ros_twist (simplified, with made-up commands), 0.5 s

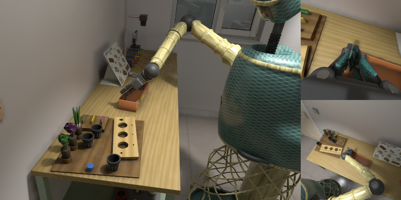R 758 -109 112, 68 5 -73, 7 -100 0, 4. Base. Camera 349 1071 735, 18 -87 -47, -97 -24 8

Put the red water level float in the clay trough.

twist: {linear: {x: 0.000, y: 0.000, z: -0.001}, angular: {x: 0.00, y: 0.00, z: 0.00}}
gripper: {position: 0.043}
cmd_vel: {linear: {x: 0.000, y: 0.000}, angular: {z: 0.000}}
